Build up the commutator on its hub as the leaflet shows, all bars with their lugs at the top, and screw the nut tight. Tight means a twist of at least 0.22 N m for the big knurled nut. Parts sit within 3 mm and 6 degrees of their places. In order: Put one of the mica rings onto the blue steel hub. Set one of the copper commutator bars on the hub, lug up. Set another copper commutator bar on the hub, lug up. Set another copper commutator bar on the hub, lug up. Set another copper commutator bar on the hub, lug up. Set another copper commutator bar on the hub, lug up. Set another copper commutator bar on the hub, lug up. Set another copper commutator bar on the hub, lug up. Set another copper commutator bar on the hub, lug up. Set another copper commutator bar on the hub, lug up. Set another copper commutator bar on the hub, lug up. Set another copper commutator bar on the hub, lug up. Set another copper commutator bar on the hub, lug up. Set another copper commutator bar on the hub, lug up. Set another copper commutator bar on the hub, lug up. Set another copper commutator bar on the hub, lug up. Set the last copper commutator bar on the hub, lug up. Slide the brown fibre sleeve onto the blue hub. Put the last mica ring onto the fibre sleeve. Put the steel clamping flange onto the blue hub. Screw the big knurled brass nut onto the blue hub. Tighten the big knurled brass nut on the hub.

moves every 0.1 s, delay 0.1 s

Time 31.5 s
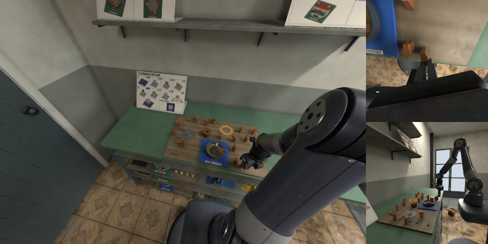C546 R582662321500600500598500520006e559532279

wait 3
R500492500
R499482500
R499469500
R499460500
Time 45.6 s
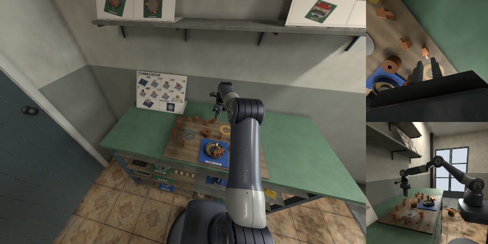C546 R558654408500600500558500581022e550569328

R501517500500495500500
R501515500
R500512499
R500508499
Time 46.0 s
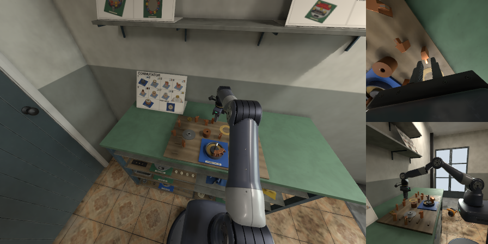C546 R558661409500600499554500584022e550572330

hold
hold
R500499499501500500478
hold
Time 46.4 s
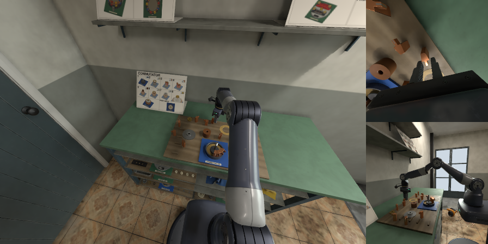C546 R558662409500600500554500584022e550572330

hold
R501499499
hold
hold
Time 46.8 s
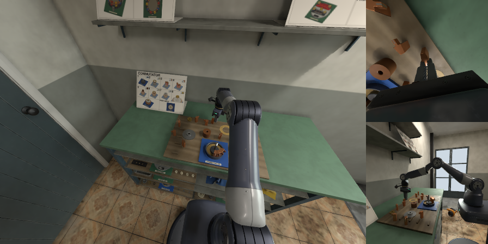C546 R558662409500600500554500584005e550572329

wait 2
R500492497
R501484493500499500500
R501478480500497500500
R502475465500495500500
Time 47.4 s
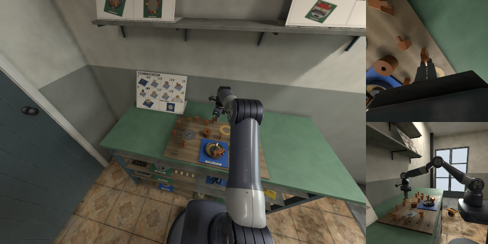C546 R558657405500600500553500585005e550566326

R502477455500493500500
R502482451499492501500
R502485450499492501500
R502486450500492500500
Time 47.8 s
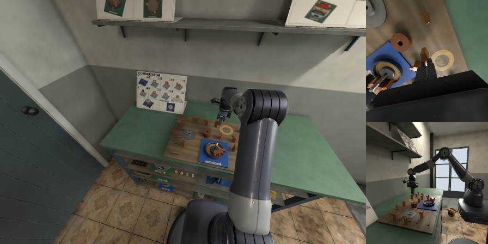C546 R559648385500600500543500590005e550549310

R502486449500492500500
R503486449499492500500
R503486449499492500500
R502488451500492500500
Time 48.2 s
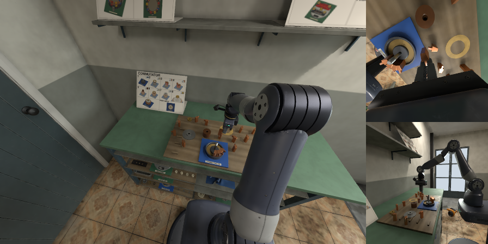C546 R560643363500600500531500595005e549537293

R502491457500493500500
R502495464499494500500
R501499476499496500500
R501502487
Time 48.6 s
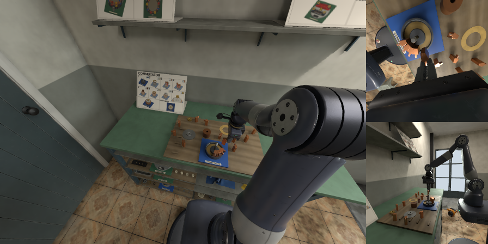C546 R561640348500600500523500597005e548532280

R501502494500499500500
hold
hold
hold
hold
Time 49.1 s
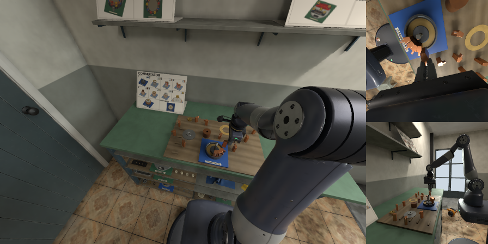C546 R561641346500600500522500598005e548531280

hold
R500503499
R499507499
R499514499
R499518499
R499518499
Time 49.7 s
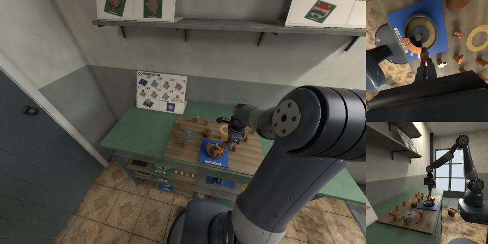C546 R561646346500600500522500598005e549533283

R498516499
R499514499
R500512499
R500510499
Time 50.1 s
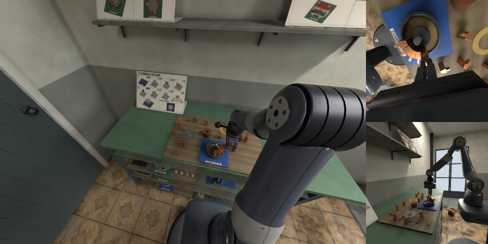C546 R560653346500600500522500598005e549534287

R500508499500501500510
R500504499500501500506
hold
hold
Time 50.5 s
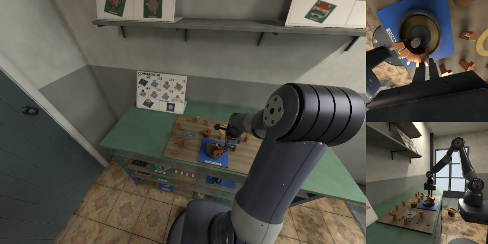C546 R560656346500600500523500597011e549535289

hold
hold
R500487500
R503477501500499501511
R516483509500495500500
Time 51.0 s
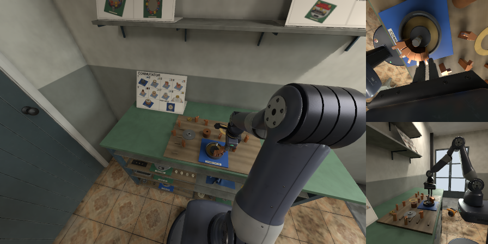C546 R560651346500600500522500598017e549534286

R530496519500490500500
R540502526500487500500
R544502528500486500500
R545501529500486500500
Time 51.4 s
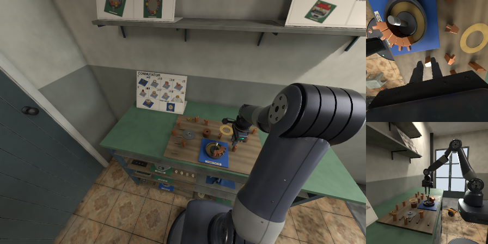C546 R576650357499600500504500600022e556538294

R545501529500486500500
R545501529500486500500
R546501529501485499500
R545501529501485499500
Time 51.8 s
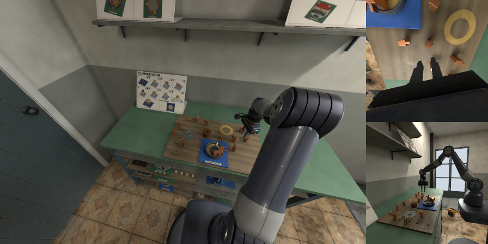C546 R596651370499600499482500598022e566548304

R544501529500486500500
R544502529500486500500
R544502528501486499500
R538501524501488499500
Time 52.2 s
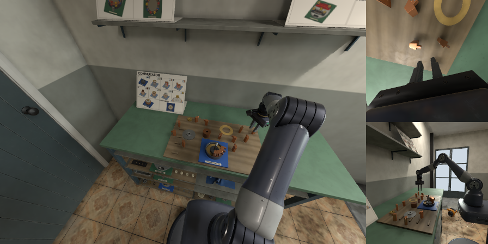C546 R615652383499600499461500592022e577562314

R531500520501490500500
R521499513501493500500
R512499507500496499500
R505499503
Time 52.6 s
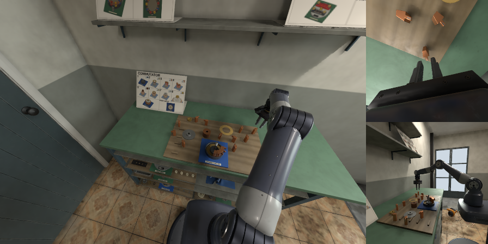C546 R625652389499600499451500587022e583573319

hold
hold
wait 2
R500507499501501500500
R500514499501502500500
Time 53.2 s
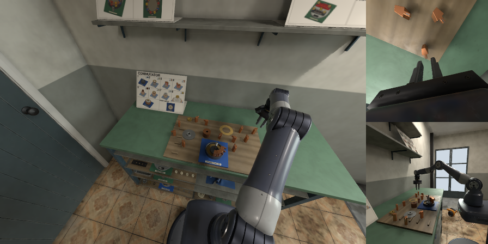C546 R625653390500600499451500587022e583573319

R500517499500502500500
R500515499
R500512499
R500507499
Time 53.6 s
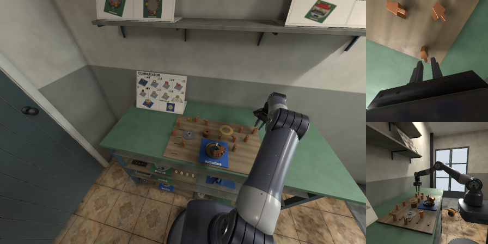C546 R625660390500600500453500588022e584576320

R500503499
hold
hold
R500499499500500500478
hold
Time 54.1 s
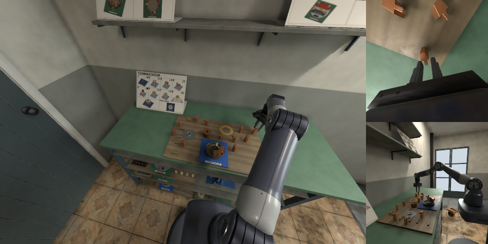C546 R626662390500600500453500588022e584576320

hold
hold
hold
hold
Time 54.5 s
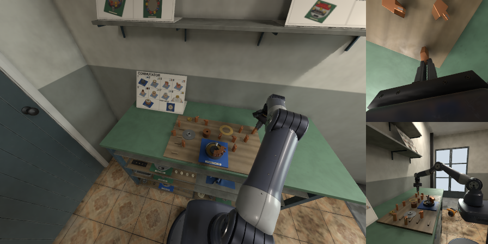C546 R626662390500600499453500588005e584576320

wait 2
R499492499
R496482498
R488470493500502500500
R478463487500504500500
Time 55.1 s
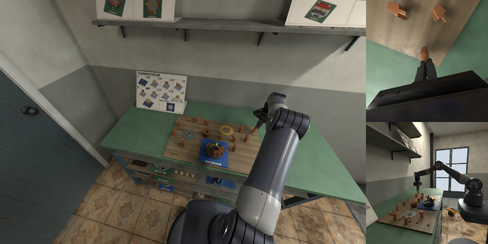C546 R623655388500600500454500589005e582571318

R467468480500505500500
R459478476500505501500
R455486474500506501500
R454491473500507500500
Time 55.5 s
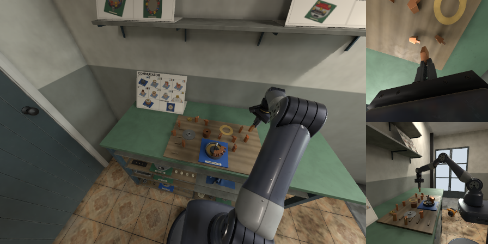C546 R607645379500600500461500592005e572553309

R454493472499506500500
R453493472499506501500
R453493473500506501500
R454493473500507500500
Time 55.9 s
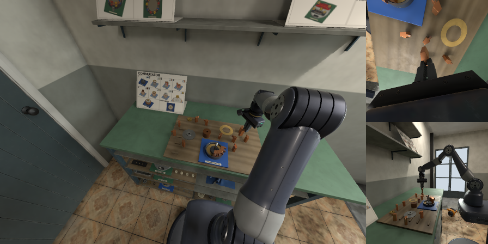C546 R587642367500600500470500596005e560541298

R454493473500507500500
R455494473500506501500
R460497476500505501500
R467499480499504501500
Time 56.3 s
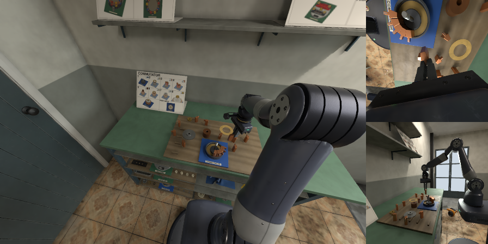C546 R568640356500600500480500598005e551534287

R478502487499503501500
R488504493500502501500
R495503497
R499500499500500500500
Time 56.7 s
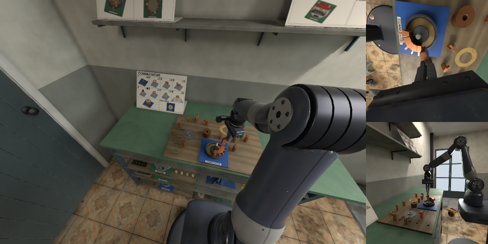C546 R561641352499600500483500599005e549533284

hold
hold
hold
R501503499
R502507499
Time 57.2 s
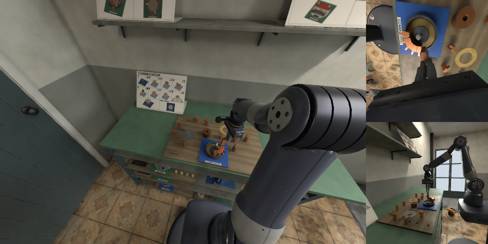C546 R561642352500600500483500598005e549533285

R502513499
R500518498
R499519498
R498516498
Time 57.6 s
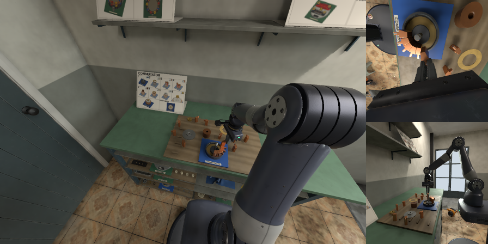C546 R561649352500600499483500598005e550535289

R499513498
R500512499
R500510500
R500508499500500500510
